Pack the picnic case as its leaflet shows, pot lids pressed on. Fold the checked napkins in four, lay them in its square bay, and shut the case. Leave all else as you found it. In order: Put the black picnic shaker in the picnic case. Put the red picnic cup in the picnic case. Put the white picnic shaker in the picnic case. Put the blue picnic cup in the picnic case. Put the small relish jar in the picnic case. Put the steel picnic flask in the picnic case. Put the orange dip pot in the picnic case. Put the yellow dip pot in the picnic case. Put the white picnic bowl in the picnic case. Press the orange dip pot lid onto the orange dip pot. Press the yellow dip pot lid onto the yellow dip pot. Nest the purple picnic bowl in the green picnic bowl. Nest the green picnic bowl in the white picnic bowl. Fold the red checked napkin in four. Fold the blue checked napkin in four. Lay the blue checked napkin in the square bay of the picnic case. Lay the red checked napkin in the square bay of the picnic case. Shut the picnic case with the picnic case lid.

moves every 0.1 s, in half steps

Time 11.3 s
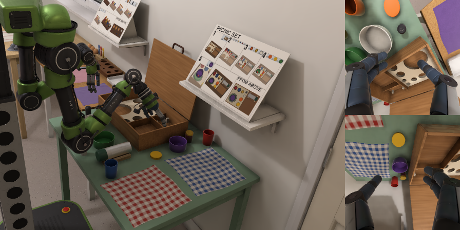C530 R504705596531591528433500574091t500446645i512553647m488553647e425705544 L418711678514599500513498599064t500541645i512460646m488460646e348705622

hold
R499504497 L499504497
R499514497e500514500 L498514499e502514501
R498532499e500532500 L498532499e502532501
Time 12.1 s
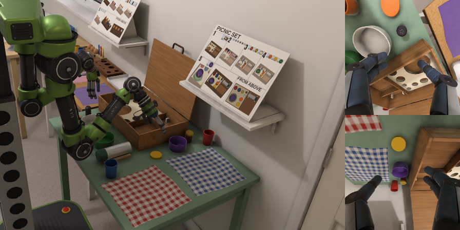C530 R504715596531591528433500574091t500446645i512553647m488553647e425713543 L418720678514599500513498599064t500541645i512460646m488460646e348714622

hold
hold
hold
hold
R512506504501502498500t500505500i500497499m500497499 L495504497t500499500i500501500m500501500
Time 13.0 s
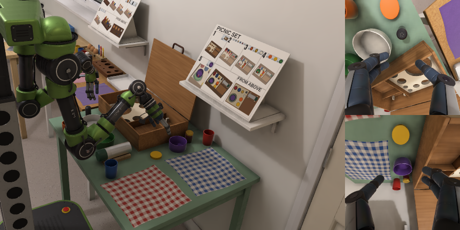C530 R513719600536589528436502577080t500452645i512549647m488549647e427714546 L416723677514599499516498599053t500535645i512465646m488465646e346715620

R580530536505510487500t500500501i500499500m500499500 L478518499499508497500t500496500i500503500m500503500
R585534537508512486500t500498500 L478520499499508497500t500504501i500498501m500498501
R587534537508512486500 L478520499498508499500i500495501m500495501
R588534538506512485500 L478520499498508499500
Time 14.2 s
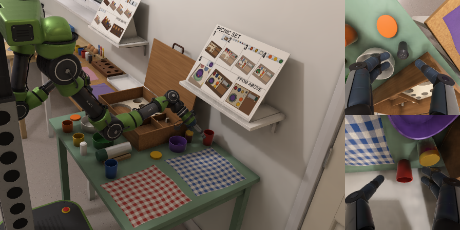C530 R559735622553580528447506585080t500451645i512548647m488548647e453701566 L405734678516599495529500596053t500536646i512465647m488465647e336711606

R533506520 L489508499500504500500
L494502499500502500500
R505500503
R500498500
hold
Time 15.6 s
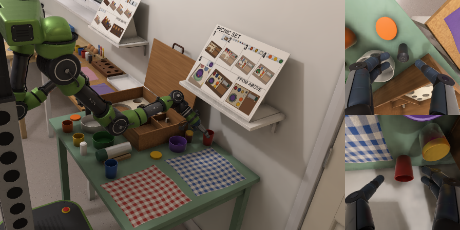C530 R564737626554580528447505585080t500451645i512548647m488548647e458697569 L404736678516599495530500595053t500536646i512465647m488465647e335710604

R522514514 L503522499
R525514516 L503524499
R525514516 L504526497
R525514518 L504526497
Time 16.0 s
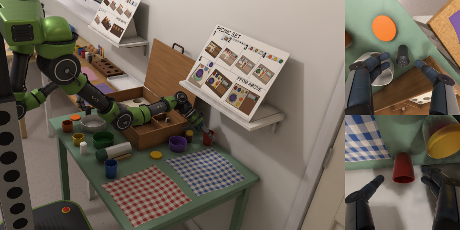C530 R568739628554580528447506585080t500451645i512548647m488548647e462693573 L405740678516599495530500595053t500536646i512465647m488465647e334710603

R521512516 L503522499
R518510512 L503518499
R514506508 L501512498
R509506505 L501508498
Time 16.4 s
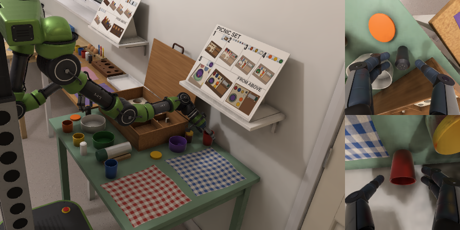C530 R573742631554580528447506585080t500451645i512548647m488548647e467688576 L406744678516599495530500595053t500536646i512465647m488465647e334710603

hold
R500500500 L498502499
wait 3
Rt500505500i500495500m500495500 Lt500495500i500505500m500505500
hold
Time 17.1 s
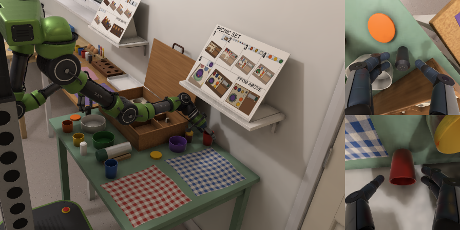C530 R573742631554580528447505585079t500451645i512548647m488548647e467687576 L406744678516599495530500595053t500536646i512465647m488465647e333710603

R498498499t500505500i500495500m500495500 Lt500495500i500505500m500505500
Rt500505500i500495500m500495500 Lt500494500i500505500m500505500
Rt500505500i500495500m500495500 Lt500494500i500505500m500505500
Rt500505500i500495500m500495500 Lt500494500i500505500m500505500
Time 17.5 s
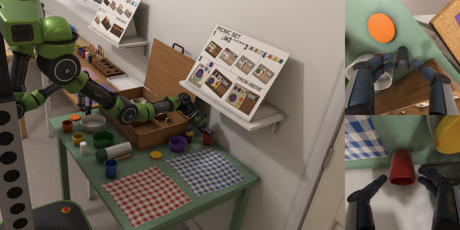C530 R573742631554580528447505585065t500459645i512541647m488541647e467687576 L406744678516599495530500595038t500528646i512473647m488473647e333710603

Rt500505500i500495500m500495500 Lt500494500i500505500m500505500
Rt500505500i500495500m500495500 Lt500494500i500505500m500505500
Rt500505500i500495500m500495500 Lt500494500i500505500m500505500
Rt500505500i500495500m500495500 Lt500497500i500505500m500505500
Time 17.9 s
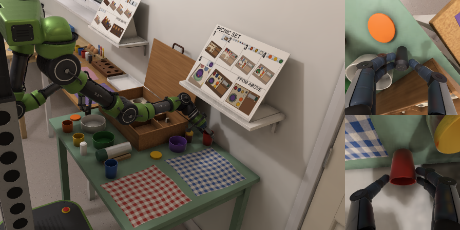C530 R573742631554580528447505585054t500464645i512535647m488535647e467687576 L406744678516599495530500595026t500521646i512478647m488477647e333710603

Rt500500501i500495500m500499500 Lt500500499i500505500m500501500
Rt500503500i500498500m500498500 Lt500495498i500502499m500503499
Rt500508498i500496499m500495499 Lt500490497i500504498m500506498
Rt500512497i500493498m500492498 Lt500487496i500507497m500509497
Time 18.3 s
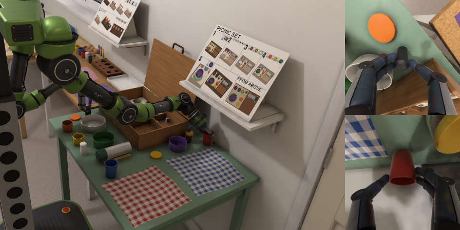C530 R573742631554580528447505585052t500464646i512533647m488534647e467687576 L406744678516599495530500595025t500521646i512480647m488478647e333710603

Rt500512497i500492498m500491498 Lt500488496i500508497
Ri500490499m500490499 Lm500510497
hold
hold
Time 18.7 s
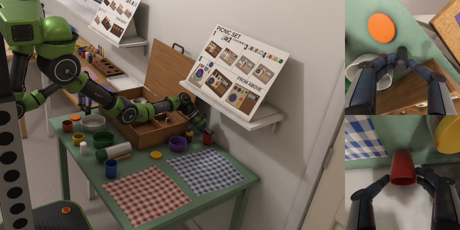C530 R573742631554580528447505585050t500467645i512534647m488534647e467687576 L406744678516599495530500595023t500519645i512480646m488478647e333710603

R498484495m500490498
R497472489
R488464480
R474468468
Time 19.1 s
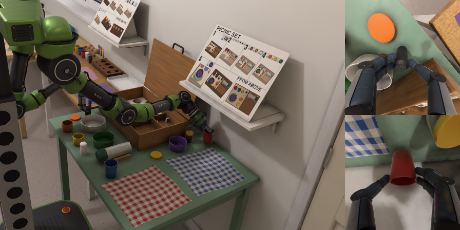C530 R573739630553580528447505585050t500466645i512533647m488534647e466689575 L406744678516599495530500595023t500519645i512480646m488478647e333710603

R459474453
R444478443
R433468434
R422454433
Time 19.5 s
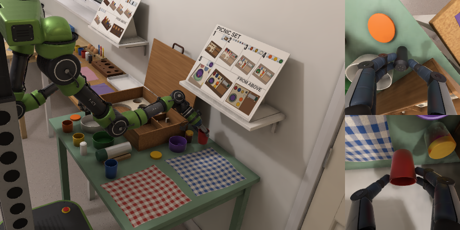C530 R563733621554580528447505585050t500466645i512533647m488534647e457699567 L406744678516599495530500595023t500519645i512480646m488478647e333710603

R419434440
R417420451500498500500
R414412470500494500500
R410416490500488500500
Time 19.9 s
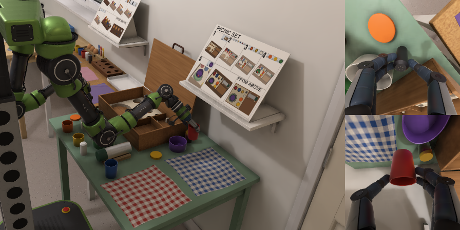C530 R548720612553579529446505584050t500466645i512533647m488534647e446707559 L406744678516599495530500595023t500519645i512480646m488478647e333710603

R404428519500476500500
R402446543498466499500
R403464562498460499500
R408478573500458500500
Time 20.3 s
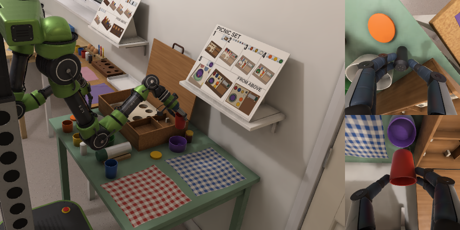C530 R533710617549579536434506575050t500466645i512533647m488534647e439709557 L406744678516599495530500595023t500519645i512480646m488478647e333710603

R413486582500456500500
R414490588499456502500
R418494594499456502500
R420494598502458501500
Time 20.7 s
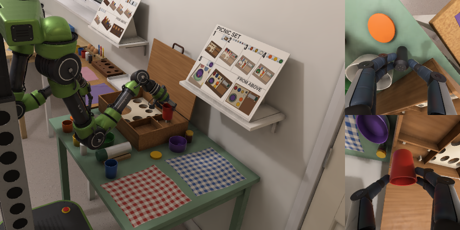C530 R515708635536580548415506552050t500466645i512533647m488534647e435710559 L406744678516599495530500595023t500519645i512480646m488478647e333710603

R427500602502462501500
R431504604502464501500
R435506608500466500500
R439508610500468500500
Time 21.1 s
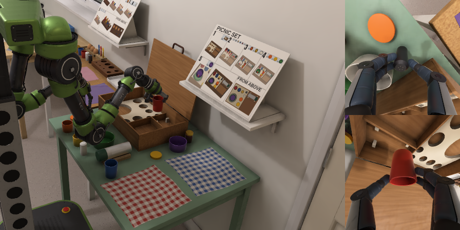C530 R503709654523580555405506531050t500466645i512533647m488534647e434708565 L406744678516599495530500595023t500519645i512480646m488478647e333710603

R440508611502470501500
R441510609502470501500
R441510609502468501500
R441508609502468501500
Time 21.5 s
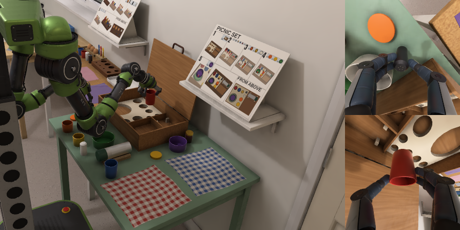C530 R492711675512580559401506512050t500466645i512533647m488534647e434704574 L406744678516599495530500595023t500519645i512480646m488478647e333710603

R441508609503470499500
R441510609501470498500
R440512611500470500500
R445516611500470500500
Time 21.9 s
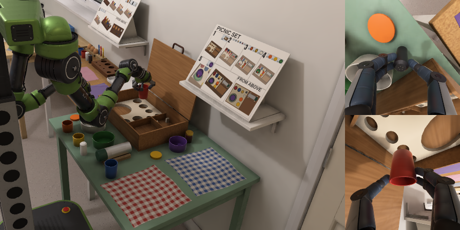C530 R481713696501580560400506493050t500466645i512533647m488534647e434698585 L406744678516599495530500595023t500519645i512480646m488478647e333710603

R450524609502472501500
R458534604502474501500
R467544591502478501500
R476550574503484499500 Lt500490497m500511496
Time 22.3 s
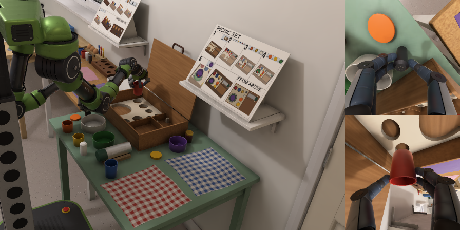C530 R474718714491580559403505478050t500466645i512533647m488534647e435688597 L406744678516599495530500595023t500519645i512480646m488478647e333710603

R486554547503490499500
R495554527
R499550511
R500542504
